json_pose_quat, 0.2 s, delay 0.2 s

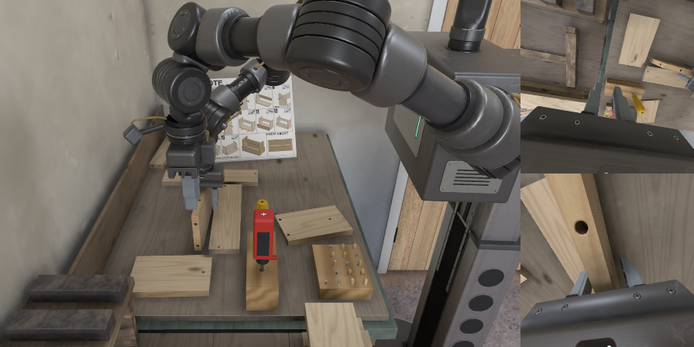R 628 -61 75, -1 0 -100, 100 0 -1, 45. L 580 280 330, 0 0 -100, 2 -100 0, 22. Base. Camera 434 883 741, 3 -86 -51, -100 -5 1
{"right": {"position": [0.628, -0.061, 0.075], "rotation": [0.001, -0.706, -0.708, 0.003], "gripper": 0.045}, "left": {"position": [0.580, 0.280, 0.330], "rotation": [0.002, 1.000, 0.010, -0.002], "gripper": 0.022}, "base": [0.000, 0.000, 0.000]}

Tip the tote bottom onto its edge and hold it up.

{"right": {"gripper": 0.000}}
